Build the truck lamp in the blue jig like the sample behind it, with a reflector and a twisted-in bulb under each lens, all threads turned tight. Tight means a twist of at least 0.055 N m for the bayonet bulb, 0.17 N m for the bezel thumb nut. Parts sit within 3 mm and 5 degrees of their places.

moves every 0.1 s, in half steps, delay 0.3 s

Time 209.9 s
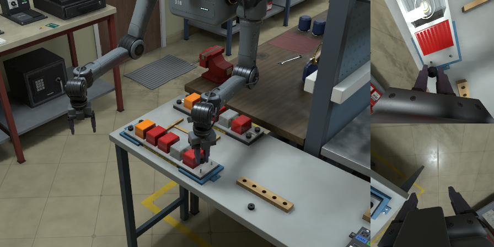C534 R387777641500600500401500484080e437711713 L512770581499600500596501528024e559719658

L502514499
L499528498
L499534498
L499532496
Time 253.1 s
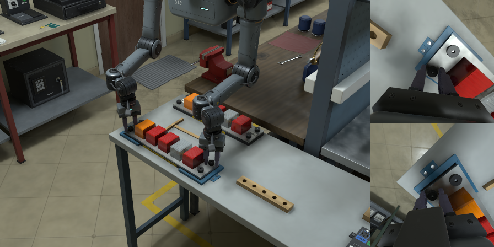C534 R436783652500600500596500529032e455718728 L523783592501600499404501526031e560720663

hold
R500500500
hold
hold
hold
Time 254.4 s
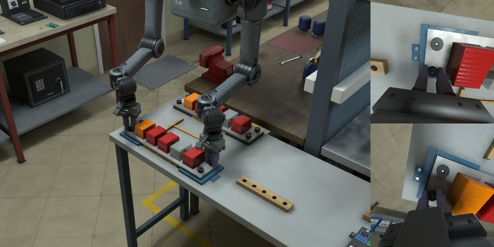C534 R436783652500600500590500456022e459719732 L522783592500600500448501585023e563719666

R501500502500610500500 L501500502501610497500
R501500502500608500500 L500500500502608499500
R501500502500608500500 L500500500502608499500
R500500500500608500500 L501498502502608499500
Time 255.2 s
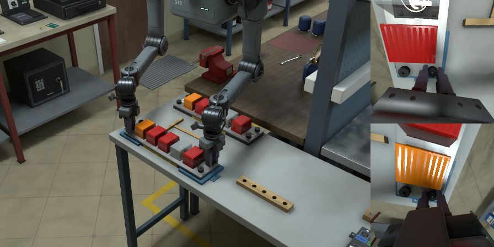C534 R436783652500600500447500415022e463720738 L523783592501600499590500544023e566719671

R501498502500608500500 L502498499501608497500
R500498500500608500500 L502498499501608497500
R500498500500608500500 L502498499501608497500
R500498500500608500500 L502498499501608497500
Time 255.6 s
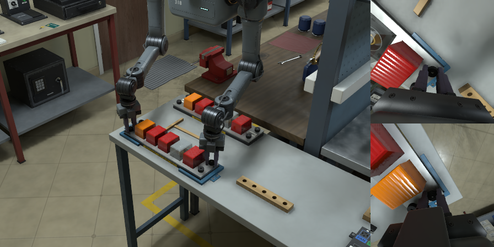C534 R436783652500600500402500481022e463720738 L522783592500600499593499463023e566719671

R500498500500608500500e499498479 L503498498501608497500
R500498500500608500500 L503498498502608499500
R500498500500608500500 L503498498501608497500e490502473
R500498500500610500500 L503498498501608497500
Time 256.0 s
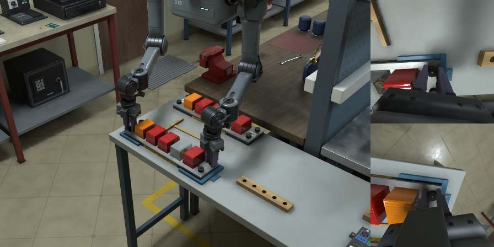C534 R436783652500600500420500559023e463719735 L522783592500600499536499407023e564719669

R499498498500612500500 L502500496501610497500
R499498498500610500500 L499500498499610498500
R502500499500610500500 L500500500500610500500e497500485
R502500499500610500500e503498486 L500500500502608499500e492500498
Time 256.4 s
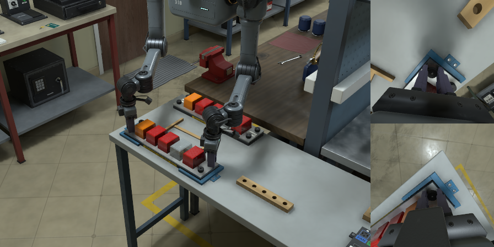C534 R436783652500600500489500599025e464719730 L523783592500600500456500410024e562720664

R502500499499606498500e501500502 L500500500502606499500e497500502
R500500500500588500500e502500503 L501500502502588499500
R500500500500568500500e501500502 L503500501502568499490e498500501
R500500500500558500500e500500500 L502500499500558500500
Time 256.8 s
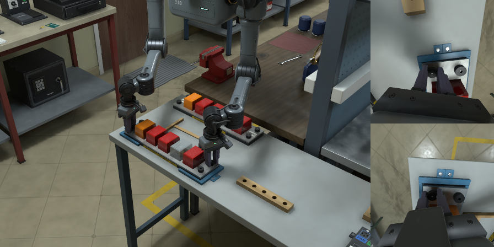C534 R436783652500600500565500576025e464719727 L522783592500600499405500470025e562720662

R500500500500556500500e500502500 L501500502502556499504e498502504
R500500500500554500504e500502500 L502500499501554497500
R500500500500556500500e500502500 L502500499501556497504e498502501
R500500500500558500500e500500500 L502500499501558497500
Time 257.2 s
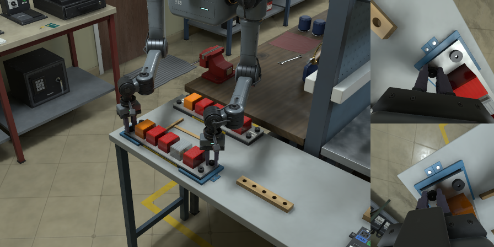C534 R436783652500600500592500538023e464718727 L522783592500600500401500517023e561719662

R500500500500558500500e500500500 L501500502500558500504e502500499
R499500498500558500500e500500500 L502500499500556500500e501500502
R499500498500556500500e500500500 L503500501502556499500
R500500500500556500500 L502500499500556500500e502500496
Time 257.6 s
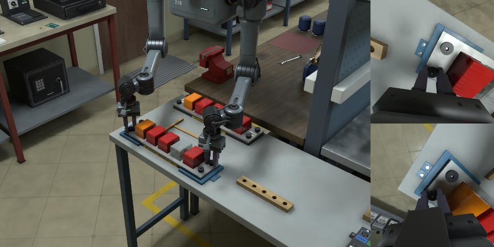C534 R436783652500600500600500498025e464719727 L522783592500600499417501556025e561720661

R500500500500552500500e502500496 L502500499499552498500
R499500498500532500500 L503500501499532498500
hold
L502500499500502500504
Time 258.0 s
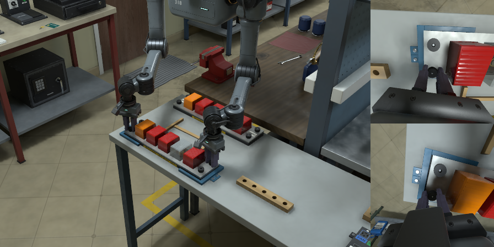C534 R436783652500600500591500458023e465719726 L522783592500600499446501584023e561720661

hold
hold
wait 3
R500500500500502500510 L502500499501500497510
R500500500500502500509
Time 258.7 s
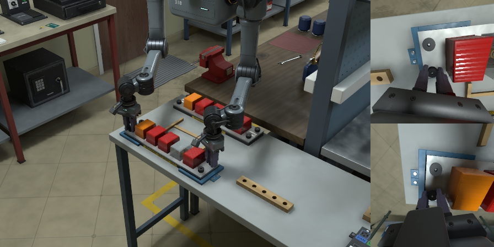C534 R436783652501600500589500454023e464719726 L522783592500600499450501586022e562720660

hold
hold
hold
hold
R500500500500476500500 L498500501500476500500
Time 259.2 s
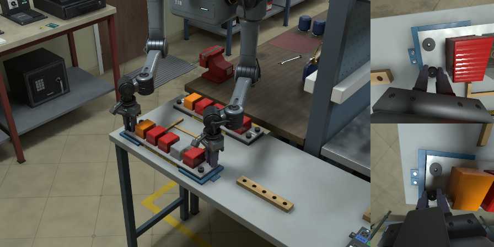C534 R436783652500600500589500454033e464719726 L523783592501600500450501586031e561720660

R500500500500434500500 L500500500498432501500
R499500503500406500500 L498500501498402501500
R501500502498396501500 L498498501498394501500
R499500498498396501500 L500500500498392501500
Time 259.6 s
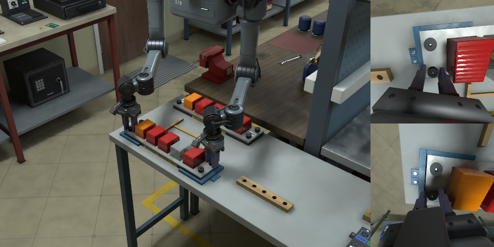C534 R436783652500600500594500467032e464719728 L523783592501600500438501578032e562720662

R500500500500396500500 L500500500498392501500
R500498500500396500500 L498500501498392501500
R500498500500398500500 L498500501498394501500
R500500500500398500500 L502500499498394501500
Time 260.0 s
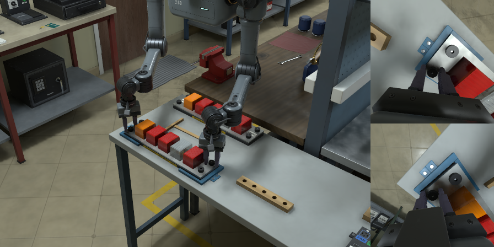C534 R436783652500600500590500543032e463719734 L523783592501600500400501508032e563720667

R500500500499396498500 L502500499498392501500
R500500500499396498500 L500498500498392501500
R502500499500398500500 L500500500500392500500
R500500500500398500500 L500500500500392500500
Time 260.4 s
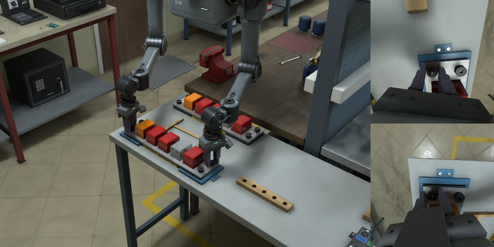C534 R436782652500600500532500595032e463720737 L523783592500600499426500432032e564719671

R500500500500396500500 L500500500498394501500
R500500500500396500500 L500500500498394501500
R500500500500398500500 L500500500500392500500
R499500498500396500500 L499500498500392500500
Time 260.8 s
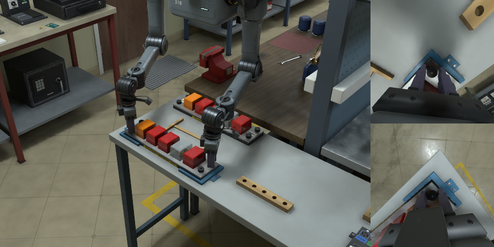C534 R436782652500600500455500589032e463720738 L522782592500600499500499400032e566719672

R499500498500396500500 L499500498498392501500
R500500500500398500500 L500500500498392501500
R501500502500398500500 L500500500500392500500
R500500500502396499500 L500500500500394500500e489502479
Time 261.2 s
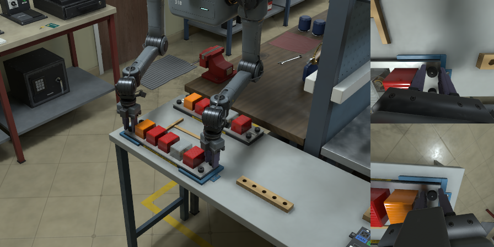C534 R436783652500600500405500530032e463720738 L522783592500600499574499432032e566719671

R499500498502396499500 L500500500500394500500
R499500498500396500500 L500500500500392500500
R503500501500396500500e483498478 L501500502500392500500
R501500502500398500500 L500494500498392501500
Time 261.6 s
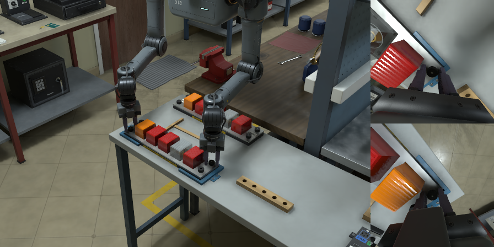C534 R436783652500600500412500453032e461719735 L522783592501600499600500508032e564719667

R497500499500398500500 L499484498498392501500
R500494500500396500500e495498482 L496478493500392500500e523498466
R502484499502396499500e521500484 L489478486500392500500e520498465
R508480505502398499500e538502492 L482484480500392500500e500498467
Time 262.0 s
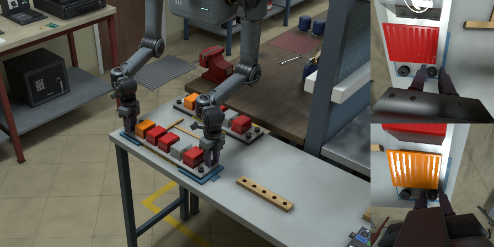C534 R436783652500600500471500404032e457719730 L522782592501600499561501579032e562720662

R512480511500396500500e544502505 L473492470499392503500e477498468
R519486521500396500500e543504518 L468498469501392502500e464498471
R526494529500396500500e536502529 L468500469500392500500e461496473
R531498533500396500500e527502535 L473500470498392501500e461494477
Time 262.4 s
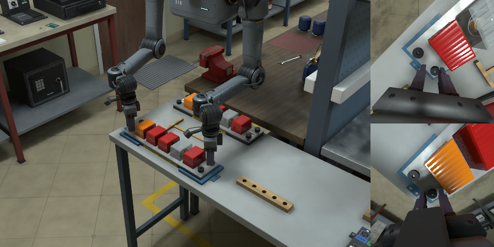C534 R437779653500600500548500412032e463719729 L519778588501600499484501599032e563719654

R529500534500396500500e523502532 L478500476498392501500e466496481
R526500529500396500500e519500526 L486500485498416501500e480496487
R521500522500396500500e515500516 L493500493500460500500e491498494
R514502515500418500500e510500508 L499500498500490500500e499500498
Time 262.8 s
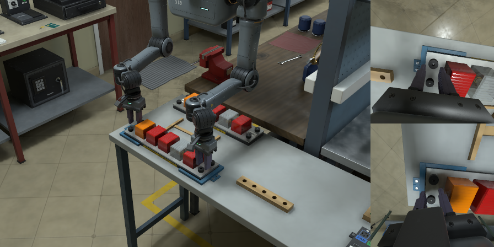C534 R443778659500600500596500473032e470719736 L513777581500600500416501555032e555718649

R506502506500462500500e504500502
Re501500502
R500498500500500500500
hold
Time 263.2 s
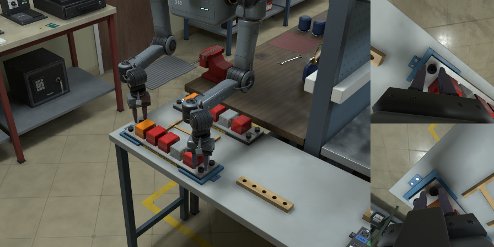C534 R447778663500600500593500538032e472719738 L511778580501600500404501529032e553718648

R500500500
R500506500 L500506500
R504516502 L501518502
R502522503 L499524503
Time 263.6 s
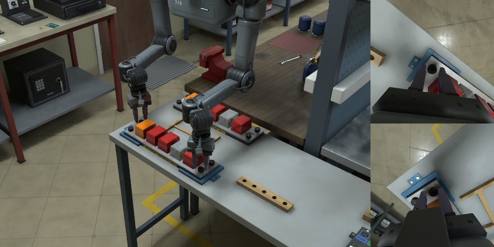C534 R447778664500600500592500538032e473719739 L511777580501600499404501530032e554718648

R501522502 L499522503
R500514500500500500486 L500514500500500500485
hold
hold
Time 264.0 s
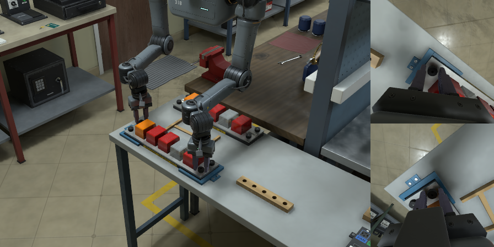C534 R447781664500600500592500538032e466720741 L512781581500600500404501530032e549718652

hold
hold
hold
hold
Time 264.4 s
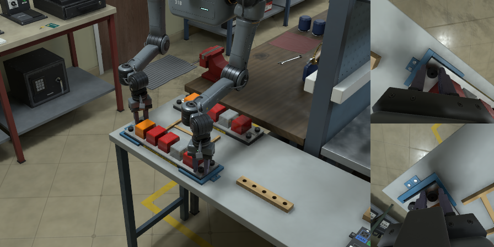C534 R447782664500600500592500538025e465720742 L512783580500600500405501530028e548718652

R500500500500500500493 L500500500500500500492
R500500500500524500500 L500500500500524500500
R500500500500568500500 L500500500500568500500
R500500500500600500500 L500500500500598500500
R501500502500608500500 L500500500499608498500
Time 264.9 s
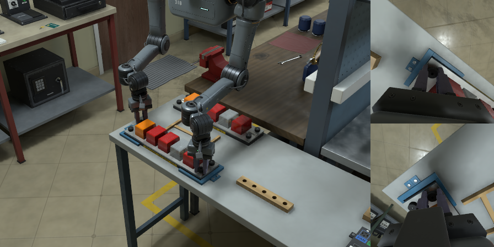C534 R447782664500600500593500536024e465720742 L512783580500600500405501532024e548718652

R501500502500608500500 L501500502501610497500
R500500500500608500500 L501500502501610497500
R500500500500610500500 L501500502502608499500
R500500500500610500500 L501500502502608499500
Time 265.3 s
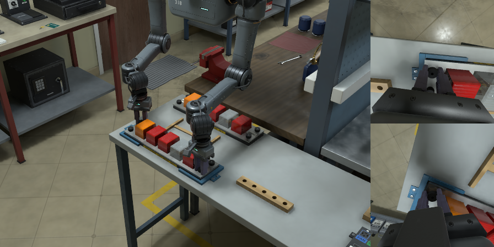C534 R447782664500600500593500464024e466719747 L511783580500600499451501587024e554719655

R500500500500608500500 L501500502502610499500
R500500500500608500500 L501500502502610499500
R500500500500608500500 L501500502501610497500
R501500502500608500500 L500500500501608497500
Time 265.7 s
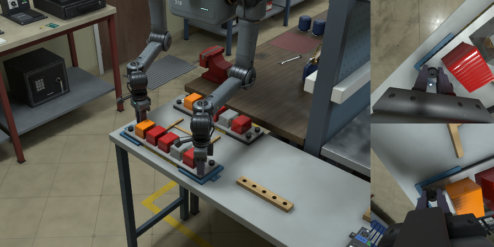C534 R447783664500600500536500407024e467719750 L511783580501600499531501595024e557719657

R501500502500608500500 L500500500502608499500
R501500502500608500500 L502500499501608497500
R500500500500608500500 L503500501501608497500
R500500500500608500500 L503500501501608497500
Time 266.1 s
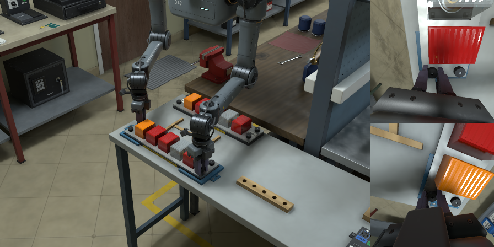C534 R447783664500600500455500411024e467719752 L511783580500600498591500540024e558719658

R500500500500608500500 L502500499501608497500
R500500500500608500500 L502500499502608496500
R500500500500608500500 L502500499499608496500
R500500500500610500500 L502500499501608497500e502496470
